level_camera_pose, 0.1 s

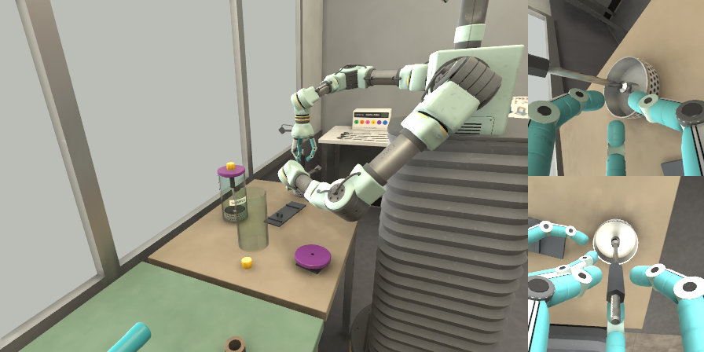R 148 350 1178, 0 100 0, 77 0 63, 32, tips 0 -24 147, 20 12 147, -21 12 147. L 133 452 1129, 22 50 84, 77 43 -47, 27, tips 0 22 147, 19 -10 146, -19 -11 146. Base. Camera 520, -2 34 94, 100 5 0
R537588545500600500577500563032t500500500i500500500m500500500 L533613532522550584577543453027t500500500i500500500m500500500 B500500500

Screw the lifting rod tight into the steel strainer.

R537588544500600500577500563026t500504500i496498500m504498500 L533613532522550584577543453028
